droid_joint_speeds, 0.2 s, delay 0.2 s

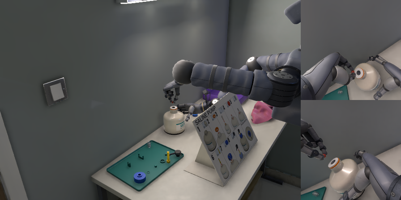R joints 76 15 -122 79 -27 -40 -157, 638 69 86, 31 87 -39, 94 -33 0, 96, tips 15 -30 113, 21 123 113, 4 123 114, -13 124 110, -29 119 91. L joints 99 27 -111 88 62 -62 79, 646 106 189, -1 0 -100, -100 -9 1, 0, tips 15 -36 124, 16 -59 125, 6 -45 65, -10 -42 58, -22 -41 52. Torso joints 727. Base. Camera -217 1121 775, 66 -64 -40, -71 -70 -6

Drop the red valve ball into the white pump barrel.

[0.00, 0.01, 0.00, 0.00, -0.02, 0.01, 0.01, 0.00, 0.000, 0.000, 0.000, 0.000, 0.000, 0.000, 0.000, 0.000, 0.000, 0.000, 0.000, 0.000, 0.000, 0.000, 0.000, -0.01, -0.03, 0.00, -0.03, 0.00, 0.00, 0.00, 1.00, 0.000, 0.000, 0.000, 0.000, 0.000, 0.000, 0.000, 0.000, 0.000, 0.000, 0.000, 0.000, 0.000, 0.000, 0.000, 0.000, 0.000, 0.000, 0.00]
